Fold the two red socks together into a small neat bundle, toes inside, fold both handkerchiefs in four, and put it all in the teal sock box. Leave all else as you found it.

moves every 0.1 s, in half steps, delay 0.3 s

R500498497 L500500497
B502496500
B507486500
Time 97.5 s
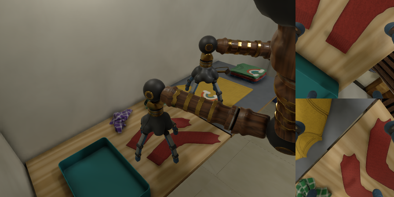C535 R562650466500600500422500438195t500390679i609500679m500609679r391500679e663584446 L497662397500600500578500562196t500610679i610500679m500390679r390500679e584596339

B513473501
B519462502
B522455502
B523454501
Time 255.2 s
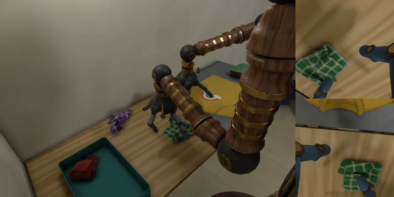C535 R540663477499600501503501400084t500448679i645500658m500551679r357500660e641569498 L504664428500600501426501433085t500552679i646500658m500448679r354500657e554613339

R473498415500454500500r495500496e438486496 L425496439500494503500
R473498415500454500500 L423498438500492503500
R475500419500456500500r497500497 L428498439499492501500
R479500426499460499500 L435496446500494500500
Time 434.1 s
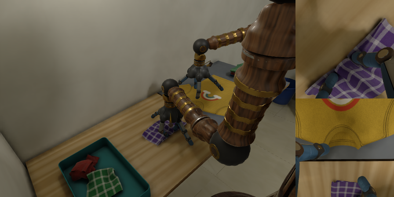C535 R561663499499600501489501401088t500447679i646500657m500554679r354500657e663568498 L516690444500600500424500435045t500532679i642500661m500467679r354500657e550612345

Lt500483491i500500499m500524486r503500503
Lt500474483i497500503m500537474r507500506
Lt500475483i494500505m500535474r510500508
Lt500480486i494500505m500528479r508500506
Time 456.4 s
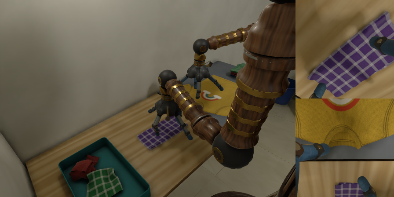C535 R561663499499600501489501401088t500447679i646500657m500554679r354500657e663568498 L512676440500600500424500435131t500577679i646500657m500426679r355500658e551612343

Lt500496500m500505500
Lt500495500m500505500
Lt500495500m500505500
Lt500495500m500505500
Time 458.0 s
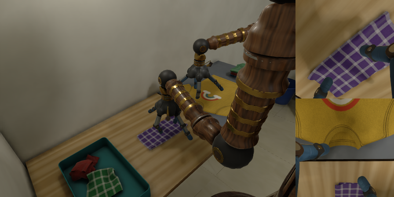C535 R561663499499600501489501401088t500447679i646500657m500554679r354500657e663568498 L512676440500600500424500435084t500553679i646500657m500449679r355500658e551612343

Lt500495500m500505500
Lt500495500m500505500
Lt500495500m500505500
Lt500495500m500505500
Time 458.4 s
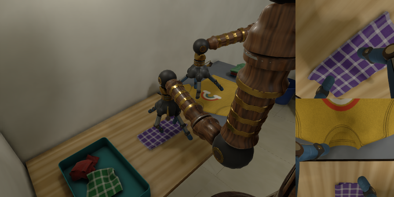C535 R561663499499600501489501401088t500447679i646500657m500554679r354500657e663568498 L512676440500600500424500435071t500546679i646500657m500455679r355500658e551612343

Lt500495500m500505500
Lt500495500m500505500
Lt500495500m500505500
Lt500495500m500505500
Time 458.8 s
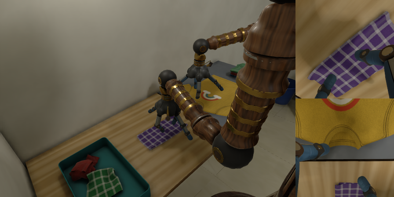C535 R561663499499600501489501401088t500447679i646500657m500554679r354500657e663568498 L512676440500600500424500435059t500540679i646500657m500461679r355500658e551612343

Lt500495500m500506500
Lt500495500m500506500
Lt500495500m500506500
Lt500495500m500506500
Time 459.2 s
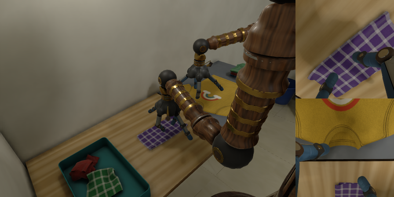C535 R561663499499600501489501401088t500447679i646500657m500554679r354500657e663568498 L512676440500600500424500435047t500533679i646500657m500467679r355500658e551612343

Lt500495500m500506500
Lt500495500m500506499
Lt500495500m500506499
Lt500495500m500506500
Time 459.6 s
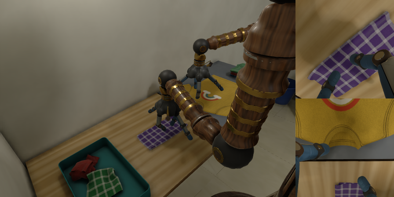C535 R561663499499600501489501401088t500447679i646500657m500554679r354500657e663568498 L512676440500600500424500435033t500527679i646500657m500474679r355500658e551612343

Lt500495500
Lt500495500m500505500
L500500497t500495500m500506500
Lt500495500m500506500
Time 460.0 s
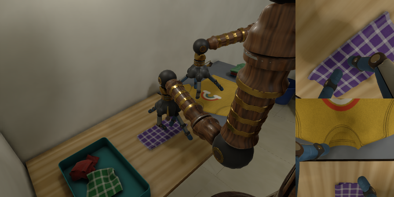C535 R561663499499600501489501401088t500447679i646500657m500554679r354500657e663568498 L512676440500600500424500435020t500520679i646500657m500481679r355500658e551612343

L502502496t500495500m500506500
L500504494500502500500t500495500m500506499
L500504494t500495500m500506499
L502504496t500495500
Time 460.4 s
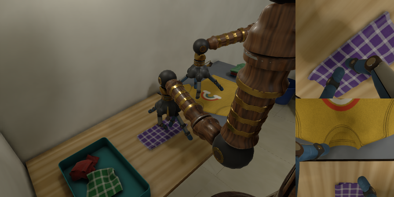C535 R561663499499600501489501401088t500447679i646500657m500554679r354500657e663568498 L512676439500600500424500435008t500514679i646500657m500487680r355500658e551612343

L503506494t500497498m500504498
L502508493t500488493i497500502m500518489r502500502
L502508493t500489493i491500508m500517490r510500508
L503508494500502500500t500496498m500506497r510500508
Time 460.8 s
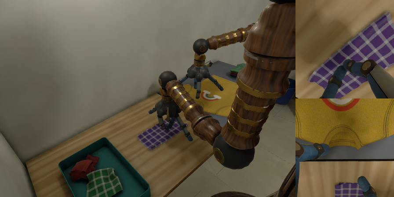C535 R561663499499600501489501401088t500447679i646500657m500554679r354500657e663568498 L513677439500600500423500436000t500509680i646500657m500492679r355500658e552612342

L503508494t500498499i492500506m500504498r508500507
L502508493r506500504
L502508493i499500500r502500501
L503508494501502499500i505500496r498500498
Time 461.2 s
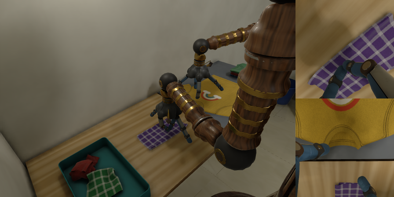C535 R561663499499600501489501401088t500447679i646500657m500554679r354500657e663568498 L513679438500600500423500436000t500508679i639500664m500493679r363500665e552613341

L503508494m500504497r493500495
L500510494t500498498r492500494
L500510494
L502510496i506500496r495500496
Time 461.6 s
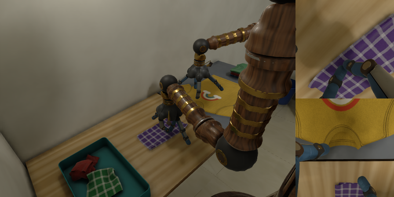C535 R561663499499600501489501401088t500447679i646500657m500554679r354500657e663568498 L514681437500600500422500437000t500509679i631500670m500493679r370500670e553613341

L503510494500502500500
L503510494m500503498
L502508496
L500508497
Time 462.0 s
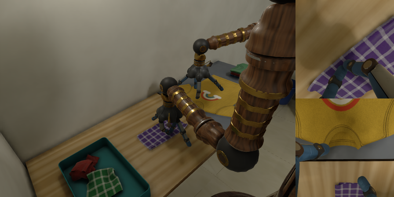C535 R561663499499600501489501401088t500447679i646500657m500554679r354500657e663568498 L514684437500600500422500437000t500509678i635500667m500493678r367500668e554613340

L499508496
L499508496
L502508496
L500508497
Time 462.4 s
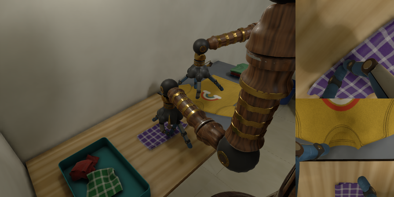C535 R561663499499600501489501401088t500447679i646500657m500554679r354500657e663568498 L514686436500600500422500438000t500509678i638500665m500493678r366500668e554613340

L500508497
L500506497
L500504497
L500504497
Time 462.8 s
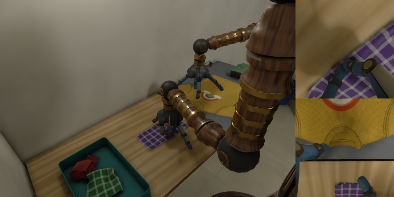C535 R561663499499600501489501401088t500447679i646500657m500554679r354500657e663568498 L514688436500600500422500438000t500509678i638500665m500493678r366500668e554613340

L500504497t500495497m500507496
Lt500483490m500524484
L500502497t500473481i498500501m500538469r498500498
Lt500471478i495500503m500541464r501500500
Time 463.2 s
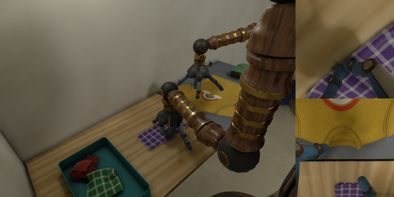C535 R561663499499600501489501401088t500447679i646500657m500554679r354500657e663568498 L514689436500600500422500438000t500509678i638500665m500493678r366500668e554613340

Li493500505r502500501
L499500499i492500505r501500500
Lt500471478i492500505m501541464
Li493500504r497500498
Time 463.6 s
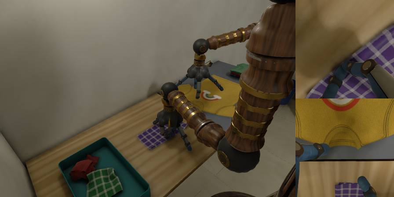C535 R561663499499600501489501401088t500447679i646500657m500554679r354500657e663568498 L515690436500600500422500438000t500507677i634500667m499494677r370500671e554613339

Li493500504
Li493500503
Li495500503
Li495500502
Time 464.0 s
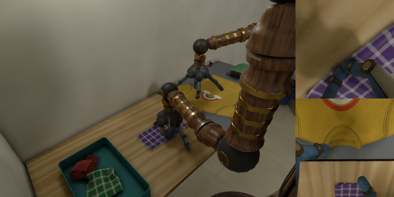C535 R561663499499600501489501401088t500447679i646500657m500554679r354500657e663568498 L514690436500600500422500438000t500507677i625500673m500494677r375500674e554613340

Li496500502
Li498500501
Li498500500
hold
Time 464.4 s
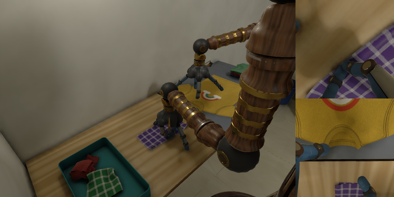C535 R561663499499600501489501401088t500447679i646500657m500554679r354500657e663568498 L514690436500600500422500438000t500507677i618500676m500494677r375500673e554613340

Li499500500
hold
L500498497
hold
hold
hold
L501498499
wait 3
L499496496
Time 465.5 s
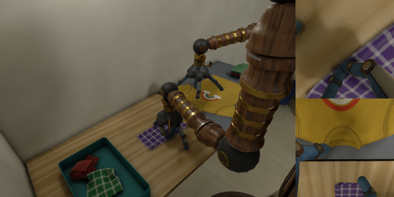C535 R561663499499600501489501401088t500447679i646500657m500554679r354500657e663568498 L515690436500600500422500438000t500507677i615500677m500494677r374500673e554613340

L499494496
L499492499
L499490501
L499484501
L496478501
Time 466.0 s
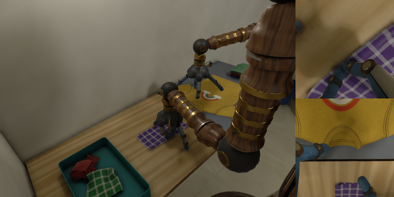C535 R561663499499600501489501401088t500447679i646500657m500554679r354500657e663568498 L514689436500600500422500438000t500507677i615500677m500494677r374500673e554613339

L494474503
L496476501
L499482501
L499488501t500472478
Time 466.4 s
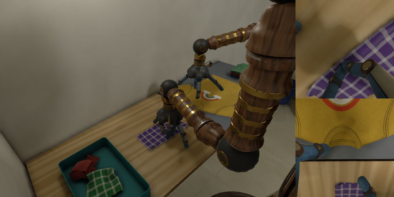C535 R561663499499600501489501401088t500447679i646500657m500554679r354500657e663568498 L514686437500600500422500438000t500507677i615500677m500494677r374500673e554613340

L499494499t500477483i493500503m500534472r501500500
Lt500483488i491500503m500527480r504500502
Lt500489492i491500503m500518487r504500502
Lt500496496i491500503m501509494r501500501
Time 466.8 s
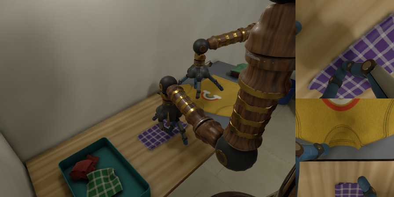C535 R561663499499600501489501401088t500447679i646500657m500554679r354500657e663568498 L513682438500600500422500438000t500507677i615500677m500494677r374500673e553613341

Lt500499498i493500502m500503497r496500498
Lt500506500i506500498m500495500r490500494
Lt500519501i525500490m500479502r486500491
Lt500529503i532500485m500470503r481500487
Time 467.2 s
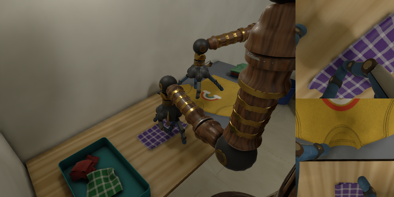C535 R561663499499600501489501401088t500447679i646500657m500554679r354500657e663568498 L513682438500600500422500438000t500508677i605500680m500494677r384500679e553613341

Lt500521501i531500481m500474502r482500487
Li521500485m500486501
Lt500501499i513500490r495500496
Lt500499500m500499500r495500496
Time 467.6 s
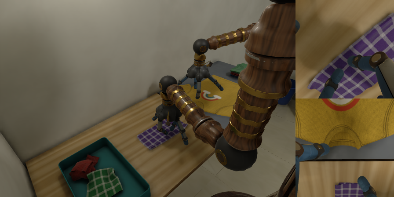C535 R561663499499600501489501401088t500447679i646500657m500554679r354500657e663568498 L513682438500600500422500438030t500527679i624500673m500478678r372500672e553613341

Lm500501500
Lt500499500r495500496
Lt500499500r495500496
Lt500499500r495500496
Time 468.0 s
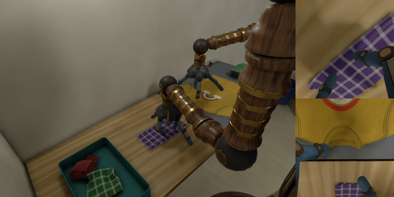C535 R561663499499600501489501401088t500447679i646500657m500554679r354500657e663568498 L513682438500600500422500438053t500536679i646500657m500464679r363500665e553613341

Lr495500496
Lt500499500m500501499
hold
L502506496m500501500r498500498
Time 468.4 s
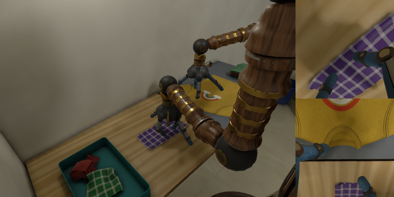C535 R561663499499600501489501401088t500447679i646500657m500554679r354500657e663568498 L513682438500600500422500438051t500535679i646500657m500465679r358500661e553613341

L503514494
L504522490
L504526490r497500497
L504524493
L502518496
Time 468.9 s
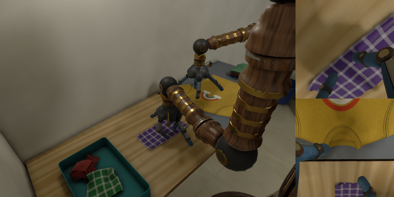C535 R561663499499600501489501401088t500447679i646500657m500554679r354500657e663568498 L514684437501600500422500438049t500534679i646500657m500466679r356500660e553613341

L500512497
L500506497
L500502497
hold
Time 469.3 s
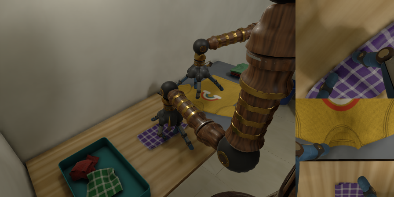C535 R561663499499600501489501401088t500447679i646500657m500554679r354500657e663568498 L515689436501600500422500438049t500534679i646500657m500466679r356500660e554613340

Lm501500500
hold
Lt500498500m501503500r498500498
L499500499t500496500m500505500
Lt500496500m500505500
Lt500496500m500505500
Lt500496500m500505500
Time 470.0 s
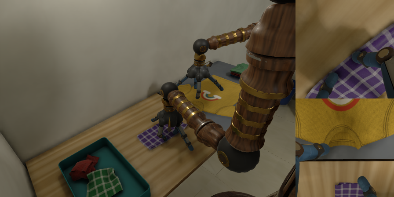C535 R561663499499600501489501401088t500447679i646500657m500554679r354500657e663568498 L514690436500600500422500438047t500534679i646500657m500467679r357500660e554613340

L500500497t500496500m500505500
Lt500496500m500505500
Lt500496500m500505500
Lt500496500m500505500
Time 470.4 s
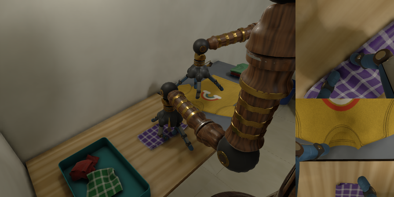C535 R561663499499600501489501401088t500447679i646500657m500554679r354500657e663568498 L514690436500600500422500438036t500528679i646500657m500473679r357500661e554613340

Lt500496500m500505500
Lt500496500m500505500
Lt500496500m500505500
Lt500496500m500505500
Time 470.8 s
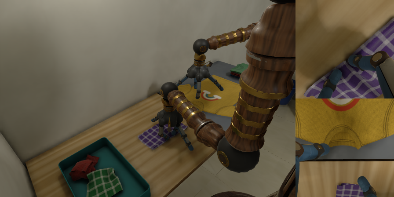C535 R561663499499600501489501401088t500447679i646500657m500554679r354500657e663568498 L514690436500600500422500438025t500523679i646500657m500479679r357500661e554613340

Lt500495500m500505500
L500500497t500495500m500505500
Lt500495500m500506500
Lt500495500m500506500
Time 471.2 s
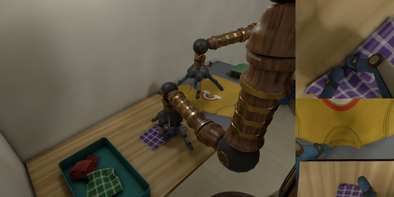C535 R561663499499600501489501401088t500447679i646500657m500554679r354500657e663568498 L514690436500600500422500438014t500518679i646500657m500485679r357500661e554613340

Lt500495500m500507501
Lt500494500m500507501
Lt500495499m500503499
Lt500485491i498500502m500522488r498500498
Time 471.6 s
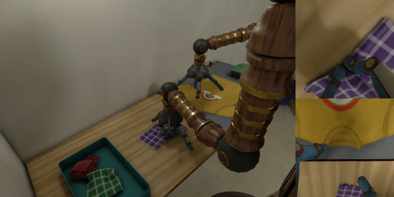C535 R561663499499600501489501401088t500447679i646500657m500554679r354500657e663568498 L514689436500600500422500438003t500513679i646500657m500490680r357500661e554613340

Lt500473482i494500505m500540474r502500501
L500504497t500465473i491500508m500552459r506500504
Lt500464473i492500507m500551459r507500505
Li492500506r505500503
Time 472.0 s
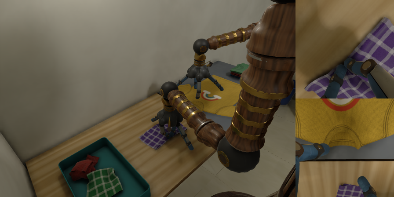C535 R561663499499600501489501401088t500447679i646500657m500554679r354500657e663568498 L514689436500600500422500438000t500512681i646500658m500493682r358500661e554613340

Li492500506r502500501
Li494500504r499500499
L502502496500500500500r497500498
L500500497
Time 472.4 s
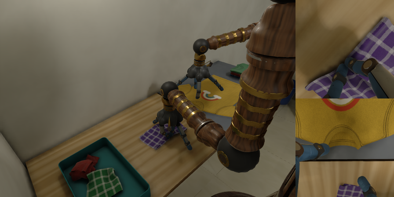C535 R561663499499600501489501401088t500447679i646500657m500554679r354500657e663568498 L514689436500600500422500438000t500514682i636500666m500497681r371500671e554613340

L499496499
L497490500i503500498
L496482501
L496476501r497500498
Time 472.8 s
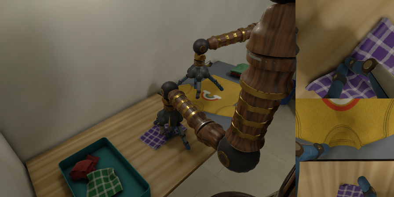C535 R561663499499600501489501401088t500447679i646500657m500554679r354500657e663568498 L514689436500600500422500438000t500514682i626500673m500497681r375500674e554613340

L497474503
L497478503
L497484503
L499490499
